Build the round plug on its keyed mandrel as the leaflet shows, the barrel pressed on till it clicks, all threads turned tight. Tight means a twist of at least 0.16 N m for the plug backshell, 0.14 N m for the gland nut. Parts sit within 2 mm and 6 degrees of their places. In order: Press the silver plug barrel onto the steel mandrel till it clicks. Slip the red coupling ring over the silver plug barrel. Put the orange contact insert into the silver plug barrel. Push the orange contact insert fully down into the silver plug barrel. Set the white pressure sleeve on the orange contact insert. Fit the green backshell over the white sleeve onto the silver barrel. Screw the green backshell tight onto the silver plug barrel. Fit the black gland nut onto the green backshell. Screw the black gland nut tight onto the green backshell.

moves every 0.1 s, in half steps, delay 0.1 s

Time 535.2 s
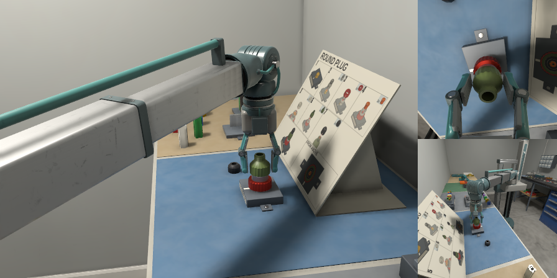C521 R522597458500600500600500507051e507542438

R500500500500328500500
R500500500500328500500
R500500500500332500500
R500500500500354500500
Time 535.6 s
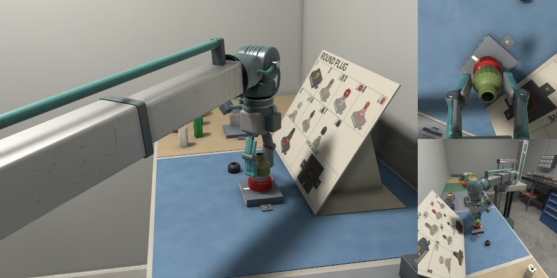C521 R522597458500600500557500582051e507542438

R500500500500382500488
R500500500500422500500
hold
hold
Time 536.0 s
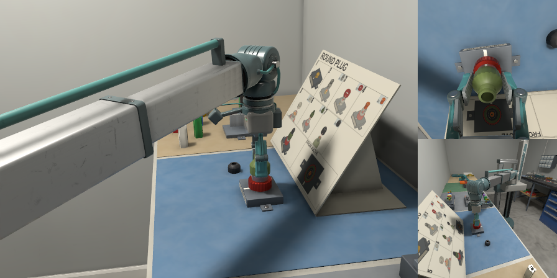C521 R522597458500600500493500600044e507542438

R500500500500502500500
R500500500500546500500
R500500500500594500500
R500500500500632500500
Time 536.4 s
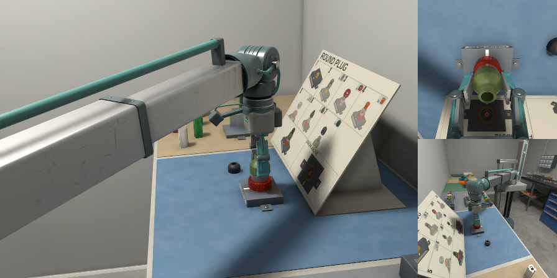C521 R522597458500600500490500599044e507542438

R500500500500652500500
R500500500500660500500
R500500500500664500500
R500500500500664500500
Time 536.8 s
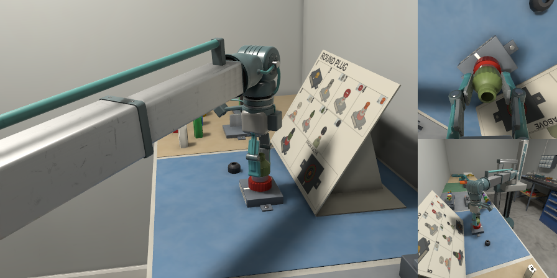C521 R522597458500600500557500582044e507542438

R500500500500664500500
R500500500500664500500
R500500500500666500500
R499500499500666500500
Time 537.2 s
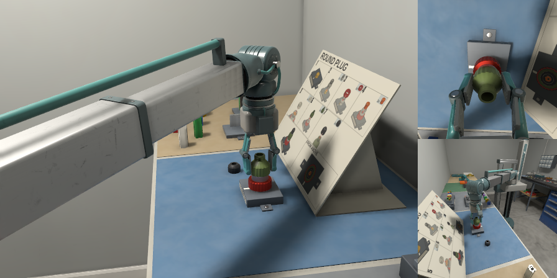C521 R522597458500600500599500511044e507542438

R499500499500666500500
R499500499500664500500
R499500499500664500500
R499500499500664500500
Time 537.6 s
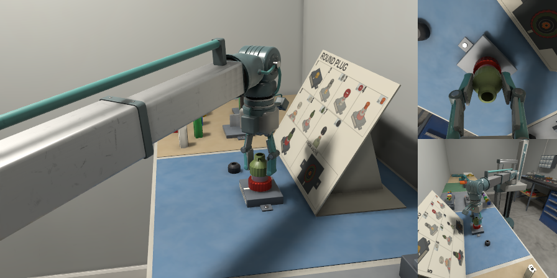C521 R522597458500600500573500432044e507542438

R499500499500664500500
R499500499500664500500
R499500499500664500500
R499500499500666500500
